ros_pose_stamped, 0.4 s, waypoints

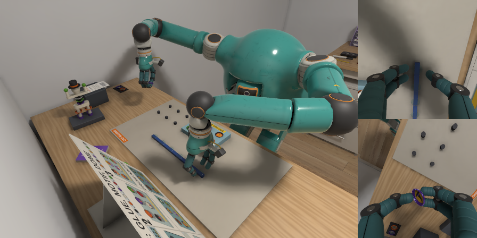R 424 -321 118, -1 0 -100, 85 53 -1, 12, tips 0 -16 129, 12 13 130, -12 14 130. L 560 135 40, 0 -1 -100, 100 0 0, 34, tips 0 26 145, 12 -25 147, -12 -25 146. Base. Camera 880 443 557, -51 -63 -59, -75 66 -5
right_pose: {position: {x: 0.4239, y: -0.3210, z: 0.1181}, orientation: {x: -0.486, y: -0.874, z: 0.003, w: 0.004}}
right_gripper: {position: 0.0121}
right_thumb: {thumb_x: 0.0000, thumb_y: -0.0158, thumb_z: 0.1290}
right_index: {index_x: 0.0115, index_y: 0.0133, index_z: 0.1304}
right_middle: {middle_x: -0.0115, middle_y: 0.0136, middle_z: 0.1302}
left_pose: {position: {x: 0.5604, y: 0.1347, z: 0.0403}, orientation: {x: 0.708, y: 0.706, z: -0.002, w: 0.002}}
left_gripper: {position: 0.0340}
left_thumb: {thumb_x: 0.0000, thumb_y: 0.0259, thumb_z: 0.1455}
left_index: {index_x: 0.0115, index_y: -0.0251, index_z: 0.1466}
left_middle: {middle_x: -0.0115, middle_y: -0.0254, middle_z: 0.1464}
base: {forward: 0.0000, left: 0.0000, turn_left: 0.000}

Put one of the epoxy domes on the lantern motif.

right_pose: {position: {x: 0.4239, y: -0.3208, z: 0.1180}, orientation: {x: -0.486, y: -0.874, z: 0.004, w: 0.004}}
right_gripper: {position: 0.0118}
right_thumb: {thumb_x: 0.0000, thumb_y: -0.0158, thumb_z: 0.1289}
right_index: {index_x: 0.0115, index_y: 0.0126, index_z: 0.1305}
right_middle: {middle_x: -0.0115, middle_y: 0.0130, middle_z: 0.1304}
left_pose: {position: {x: 0.5621, y: 0.1358, z: 0.0227}, orientation: {x: 0.708, y: 0.706, z: 0.001, w: -0.001}}
left_thumb: {thumb_x: 0.0000, thumb_y: 0.0258, thumb_z: 0.1455}
left_index: {index_x: 0.0115, index_y: -0.0255, index_z: 0.1465}
left_middle: {middle_x: -0.0115, middle_y: -0.0248, middle_z: 0.1465}
base: {forward: 0.0000, left: -0.0001, turn_left: 0.000}
